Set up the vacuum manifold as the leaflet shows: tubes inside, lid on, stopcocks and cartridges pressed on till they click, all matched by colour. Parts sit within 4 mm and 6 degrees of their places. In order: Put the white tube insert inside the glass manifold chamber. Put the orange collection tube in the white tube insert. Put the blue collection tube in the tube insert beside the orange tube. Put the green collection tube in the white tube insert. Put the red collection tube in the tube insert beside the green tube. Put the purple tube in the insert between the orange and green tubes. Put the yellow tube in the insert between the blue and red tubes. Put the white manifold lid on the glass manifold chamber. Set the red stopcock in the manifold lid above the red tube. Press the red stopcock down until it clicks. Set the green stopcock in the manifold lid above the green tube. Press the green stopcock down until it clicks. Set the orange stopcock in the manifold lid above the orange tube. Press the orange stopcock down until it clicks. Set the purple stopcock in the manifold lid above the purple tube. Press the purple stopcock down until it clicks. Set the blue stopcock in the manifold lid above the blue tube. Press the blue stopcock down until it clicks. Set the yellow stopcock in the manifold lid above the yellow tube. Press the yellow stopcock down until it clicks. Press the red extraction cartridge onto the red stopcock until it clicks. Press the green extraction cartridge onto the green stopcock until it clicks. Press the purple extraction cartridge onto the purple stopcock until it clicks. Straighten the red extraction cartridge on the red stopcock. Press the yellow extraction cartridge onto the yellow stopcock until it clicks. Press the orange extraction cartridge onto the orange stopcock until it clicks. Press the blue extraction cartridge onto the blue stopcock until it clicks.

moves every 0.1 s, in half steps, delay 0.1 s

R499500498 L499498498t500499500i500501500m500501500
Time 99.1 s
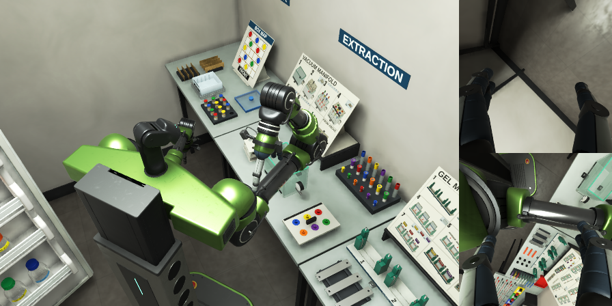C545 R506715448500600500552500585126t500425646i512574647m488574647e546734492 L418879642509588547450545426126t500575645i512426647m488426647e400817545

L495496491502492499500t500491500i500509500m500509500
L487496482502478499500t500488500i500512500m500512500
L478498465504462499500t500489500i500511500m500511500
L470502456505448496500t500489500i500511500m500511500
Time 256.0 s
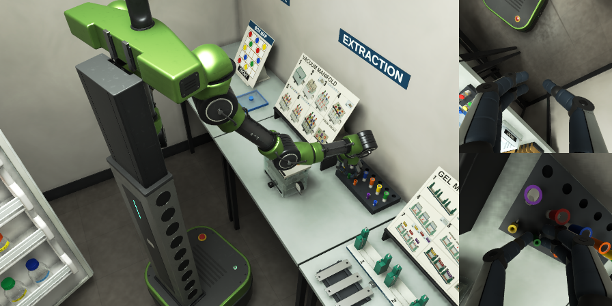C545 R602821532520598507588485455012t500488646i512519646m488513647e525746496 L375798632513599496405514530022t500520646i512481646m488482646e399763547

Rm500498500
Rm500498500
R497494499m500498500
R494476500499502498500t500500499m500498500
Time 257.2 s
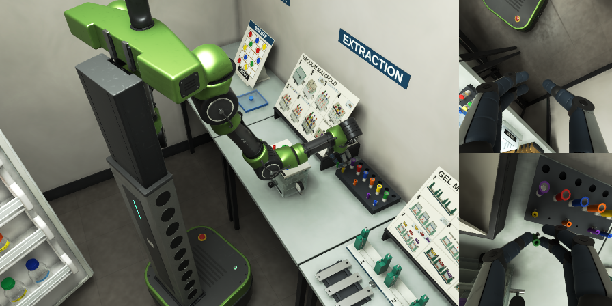C545 R588805537522598500566485426011t500488646i512519646m488511648e506757494 L375798632513599496405514530022t500520646i512481646m488482646e399763547

R435462520500542500500
R433462521503542501500
R435462520503544501500
R435464520502544499500
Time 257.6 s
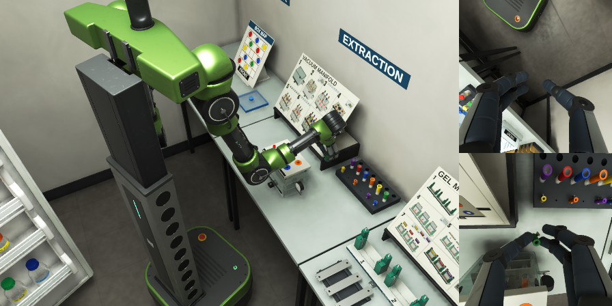C545 R576798541521598494543486411011t500488646i512519646m488511648e495761493 L375798632513599496405514530022t500520646i512481646m488482646e399763547

R433464521500542500500
R433466521500542500500
R433466521501542502500
R433466521503542501500
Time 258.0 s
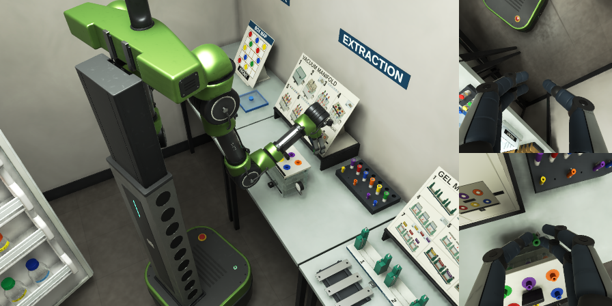C545 R564792545519598489518485403011t500488646i512519646m488511648e487763491 L375798632513599496405514530022t500520646i512481646m488482646e399763547

R433466521502542499500
R433468521502542499500
R433468521500542500500
R433468521500542500500
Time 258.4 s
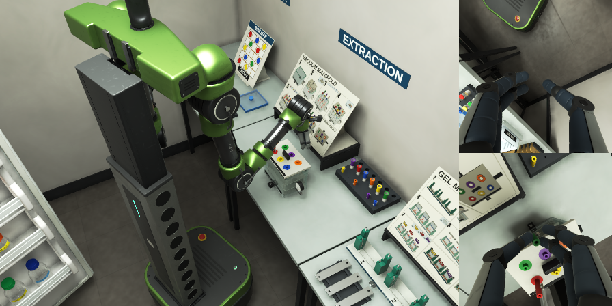C545 R552786549516598485492486401011t500488646i512519646m488511648e481764489 L375798632513599496405514530022t500520646i512481646m488482646e399763547

R431470522500542500500
R433476521502542499500
R437484520502540499500
R454502513501530502500
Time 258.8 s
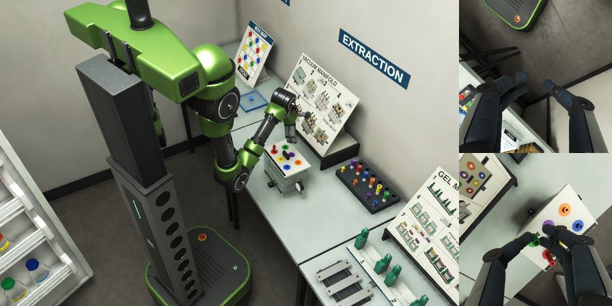C545 R540782553512598482467487407011t500488646i512519646m488511648e477764488 L375798632513599496405514530022t500520646i512481646m488482646e399763547

R472520506501518502500
R488522502
hold
hold
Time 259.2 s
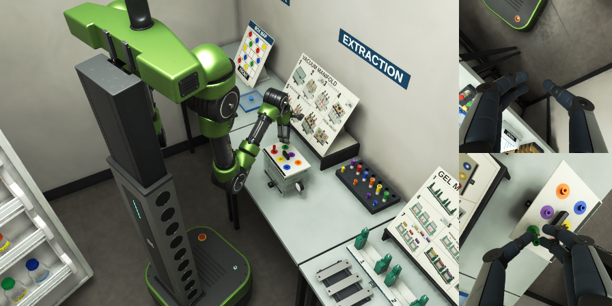C545 R536785554510598481459487410011t500488646i512519646m488511648e475765487 L375798632513599496405514530022t500520646i512481646m488482646e399763547

hold
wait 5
R500500496
hold
hold
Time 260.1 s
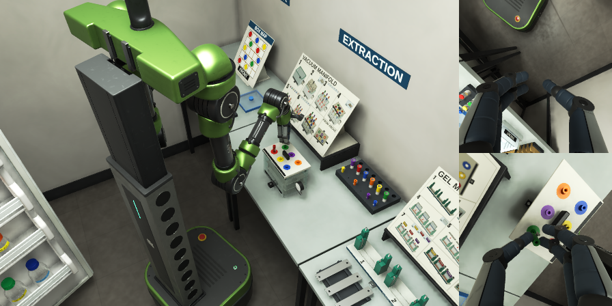C545 R537785554510598481460487410011t500488646i512519646m488511648e475765487 L375798632513599496405514530022t500520646i512481646m488482646e399763547

hold
R499502498494502502500
R502504499491504505500
R502506499489506506500
R502510499489504506500
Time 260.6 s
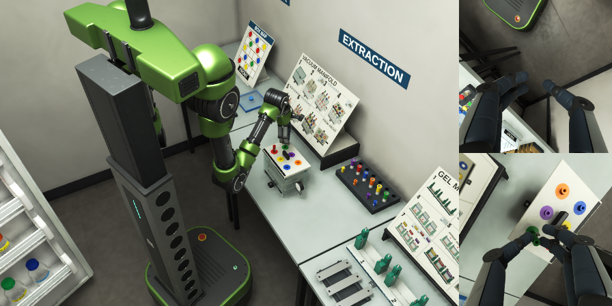C545 R537785554508597478458483411011t500488646i512519646m488511648e477764489 L375798632513599496405514530022t500520646i512481646m488482646e399763547

R501514497
R499516498
hold
hold
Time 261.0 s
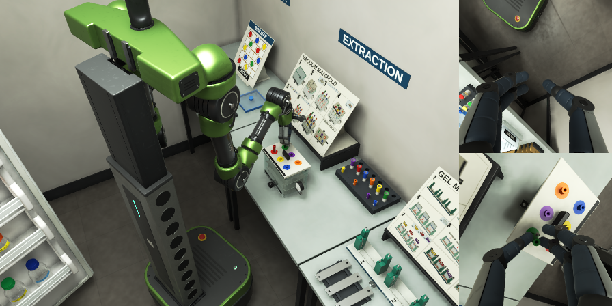C545 R537788554505596474458478412011t500488646i512519646m488511648e478764490 L375798632513599496405514530022t500520646i512481646m488482646e399763547

R499500498
hold
hold
hold
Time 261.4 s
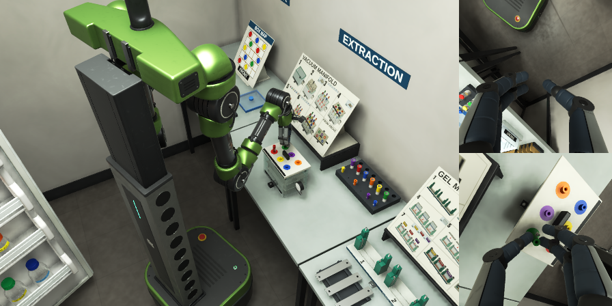C545 R537788554505596474458478412011t500488646i512519646m488511648e478764490 L375798632513599496405514530022t500520646i512481646m488482646e399763547

hold
Rt500500499m500498499
Rt500501500m500499500
Rt500498500i500502500m500502500
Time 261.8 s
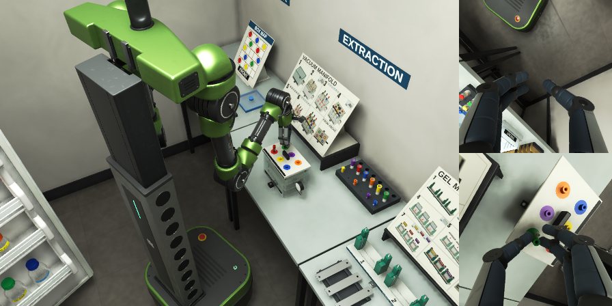C545 R537788554505596474458479412011t500487645i512519646m488511648e478764490 L375798632513599496405514530022t500520646i512481646m488482646e399763547

R499496498t500497500i500503500m500503500
R499476496503502501500t500496500i500505500m500505500
R495456493505502502500t500494500i500505500m500509499
R490458485515502507500i500501500m500507499
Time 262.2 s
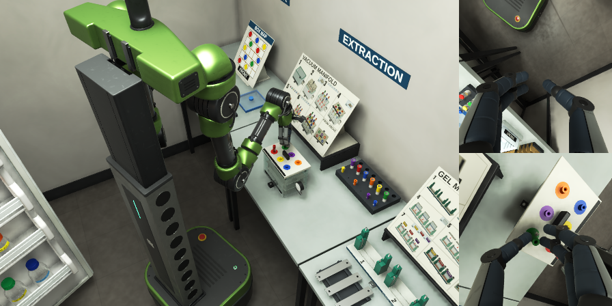C545 R537786553505597475457479412018t500484645i512522646m488515648e478764490 L375798632513599496405514530022t500520646i512481646m488482646e399763547

R483474477524502512500i500498500m500504499
R481488473526504513500i500495500
R483494477523504510500m500499500
R491498486515502507500
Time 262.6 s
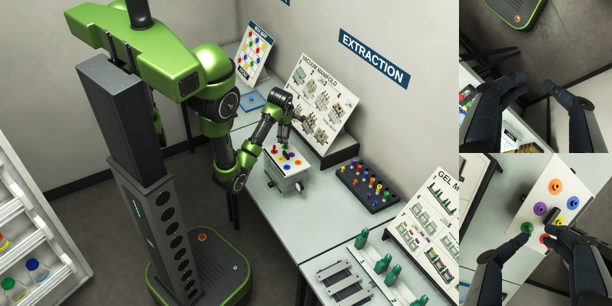C545 R534782550498599488457488411023t500480646i512521646m488520647e475765485 L375798632513599496405514530022t500520646i512481646m488482646e399763547

hold
hold
hold
hold
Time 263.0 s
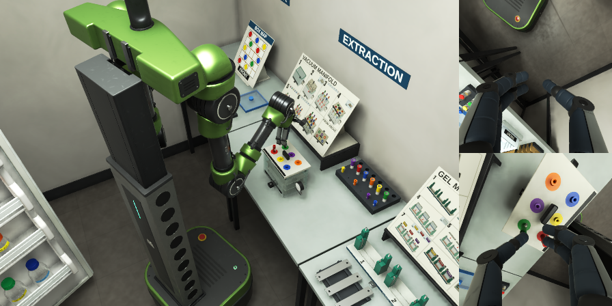C545 R534782549496600493456492410022t500480646i512519646m488519647e474765484 L375798632513599496405514530022t500520646i512481646m488482646e399763547

hold
hold
R497508499497500499500
R497518499
R498522501
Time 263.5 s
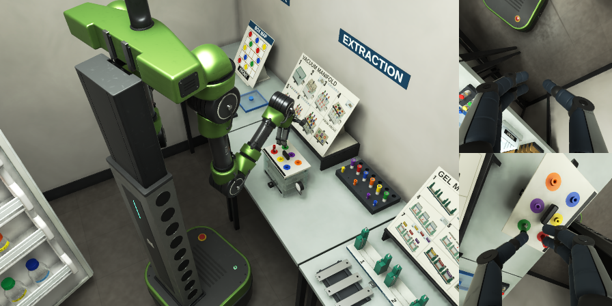C545 R533783549496600492456491410022t500480646i512519646m488519647e473765484 L375798632513599496405514530022t500520646i512481646m488482646e399763547

R501522502
R500522500
R500526500
R499532498t500495502
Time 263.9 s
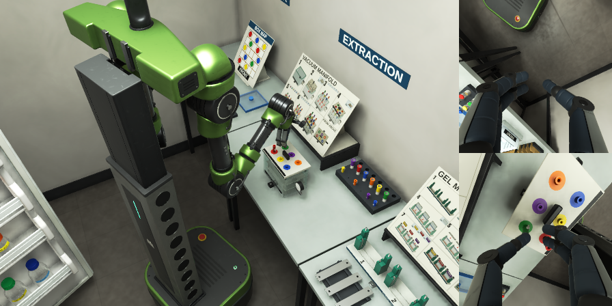C545 R534785550497600493456492410017t500485643i512519646m488519647e473765483 L375798632513599496405514530022t500520646i512481646m488482646e399763547

R499534498t500493503
R499534496t500491504
Rt500488505
Rt500486507
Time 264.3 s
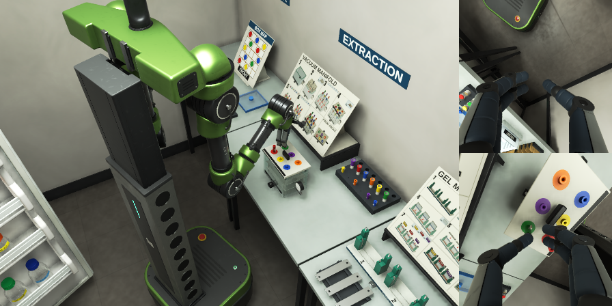C545 R534785551498600494456494410014t500488641i512519646m488519647e473765483 L374798632513599496405514530022t500520646i512481646m488482646e399763547

Rt500484507
Rt500483508
R496528491t500481508
R496512489t500479508
R494492485t500479508
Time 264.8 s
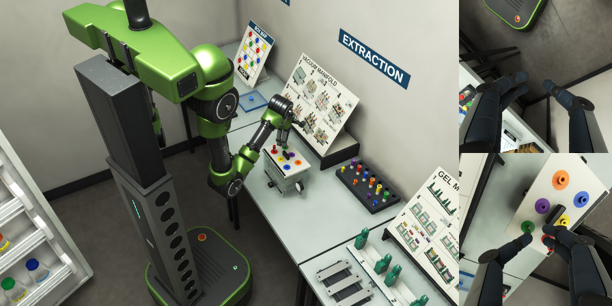C545 R534785551498600494456494410018t500484644i512519646m488519647e473765483 L374798631513599496405514530022t500520646i512481646m488482646e399763547

R507476485495494504500t500479506
R524466484496486501500t500482504
R550476481496474501500t500496500
R567496474496464501500t500511497
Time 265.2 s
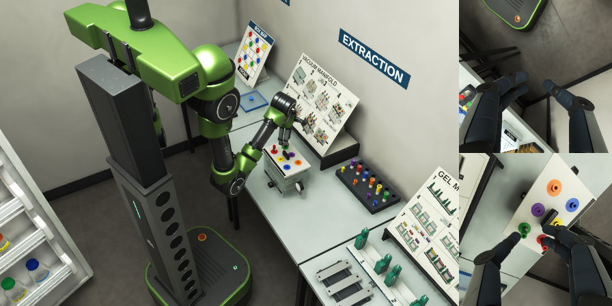C545 R538780548497600491464491407037t500465650i512519646m488519647e476765486 L375798632513599496405514530022t500520646i512481646m488482646e399764547

R580516468496458501500t500514496
R585524464496456501500
R585528466498456501500t500505498
R583530466498456501500
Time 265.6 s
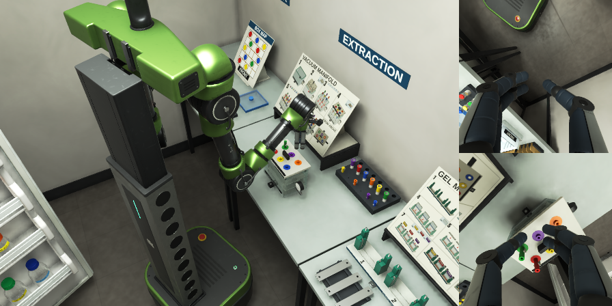C545 R553784542499599489490489401024t500479646i512519646m488519647e485763490 L375798632513599496405514530022t500520646i512481646m488482646e399764547

R583530466497456499500
R582532467497456499500
R582532467497456499500
R582534467497456499500
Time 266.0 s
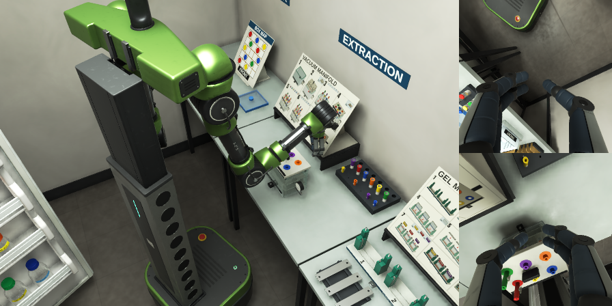C545 R568790536502599487517487402023t500479646i512519646m488519647e496761492 L375798632513599496405514530022t500520646i512481646m488482646e399763547

R582534467497454499500
R582534467497454497500
R580534470497456497500
R580536470497456497500
